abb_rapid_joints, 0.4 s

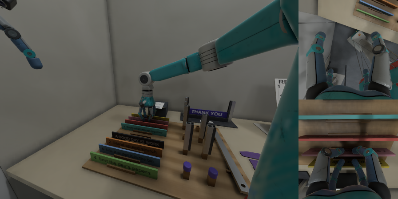R joints 60 63 -72 72 88 -72 38, 513 -436 48, -1 1 -100, 95 -30 -2, 31, tips 0 -22 123, 22 0 123, 0 22 123, -23 0 123. L joints 100 27 -65 87 -79 100 -8, 419 6 325, 0 0 -100, 0 -100 0, 126, tips 0 73 123, 73 0 123, 0 -73 123, -73 0 123. Torso joints 459. Base. Head -46 17. Camera 142 -67 318, 66 -68 -30, -72 -70 0
T_ROB_R: MoveAbsJ [59.7,63.1,-72.4,72.4,88.2,-72.0,38.4], vmax, fine, tool0;
T_ROB_R: g_MoveTo 30.8;
T_ROB_R: Set_thumb [0.0,-22.3,122.7];
T_ROB_R: Set_index [22.0,0.0,123.1];
T_ROB_R: Set_middle [0.0,22.0,122.7];
T_ROB_R: Set_ring [-22.8,0.0,122.8];
T_ROB_L: MoveAbsJ [100.1,27.1,-65.1,86.9,-78.9,99.6,-7.9], vmax, fine, tool0;
T_ROB_L: g_MoveTo 126.1;
T_ROB_L: Set_thumb [0.0,72.7,123.1];
T_ROB_L: Set_index [72.8,0.0,123.1];
T_ROB_L: Set_middle [0.0,-72.8,123.1];
T_ROB_L: Set_ring [-72.8,0.0,123.1];
Set_torso [459.3];
Set_base [0.0,0.0,0.0];
Set_head [-45.8,17.3];

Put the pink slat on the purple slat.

T_ROB_R: MoveAbsJ [58.7,61.8,-72.6,70.9,87.6,-70.8,37.9], vmax, fine, tool0;
T_ROB_R: g_MoveTo 19.8;
T_ROB_R: Set_thumb [0.0,-15.9,122.7];
T_ROB_R: Set_index [14.6,0.0,123.3];
T_ROB_R: Set_middle [0.0,16.1,122.8];
T_ROB_R: Set_ring [-16.8,0.0,122.9];
Set_base [-0.1,0.0,0.0];
